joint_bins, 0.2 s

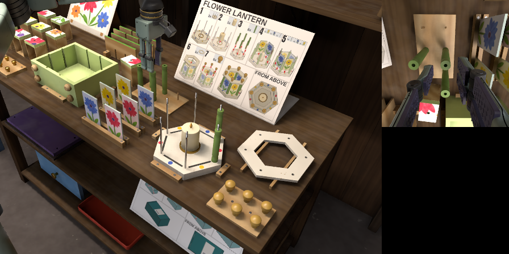R joints -23 102 89 83 78 93 53, 771 -191 153, 0 0 -100, -92 40 0, 36. Torso joints 618. Camera -140 -526 701, 75 17 -64, 25 -97 4

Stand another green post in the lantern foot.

128 123 132 131 132 123 126 77 128
